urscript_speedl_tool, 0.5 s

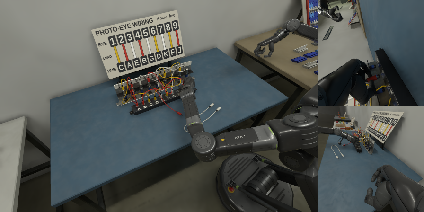R 616 622 941, -14 88 -45, -95 0 31, 9, tips 17 30 106, 18 64 107, 6 44 74, -10 40 66, -21 39 60. L 110 716 831, -49 44 76, -82 6 -57, 2, tips 18 -34 106, 19 -56 108, 7 -46 62, -10 -43 56, -22 -42 51. Base. Camera 785, -4 74 67, 100 6 0

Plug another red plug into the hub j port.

speedl(in_tool([0.001, -0.001, 0.000, 0.00, 0.00, 0.00]), a=5) # right
rq_move(230) # right
set_thumb([0.000, 0.000, 0.000]) # right
set_index([0.000, 0.000, 0.000]) # right
set_middle([0.000, 0.000, 0.000]) # right
set_ring([0.000, 0.000, 0.000]) # right
set_little([0.000, 0.000, 0.000]) # right
speedl(in_tool([0.000, 0.000, 0.003, 0.00, 0.00, 0.00]), a=5) # left
rq_move(255) # left
set_thumb([-0.002, 0.008, 0.006]) # left
set_index([-0.003, -0.010, 0.006]) # left
set_middle([0.000, 0.000, 0.000]) # left
set_ring([0.001, -0.001, -0.002]) # left
set_little([0.000, 0.000, 0.000]) # left
set_base([0.000, 0.000, 0.000])
